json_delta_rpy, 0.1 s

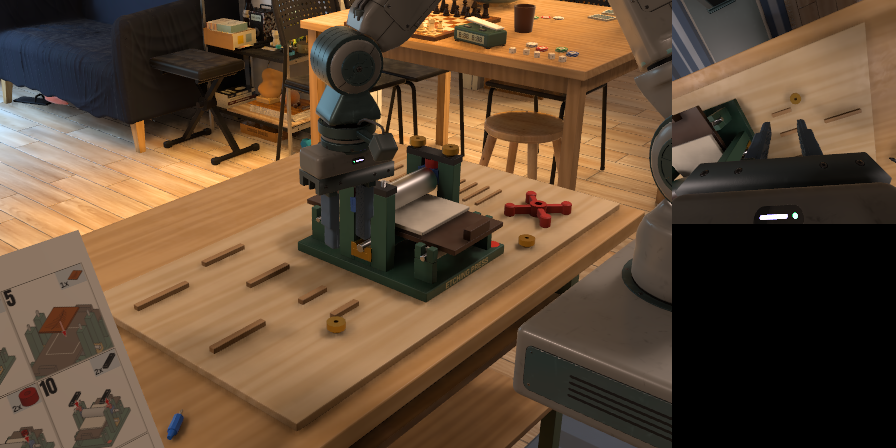R 429 201 142, 1 0 -100, 25 97 0, 37. Base. Camera -227 935 615, 61 -67 -42, -74 -67 -2

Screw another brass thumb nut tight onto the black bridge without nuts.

{"arm": {"position": {"x": -1.2, "y": 7.1, "z": -18.1}, "rotation": {"roll": 0.0, "pitch": -0.2, "yaw": 3.4}}}
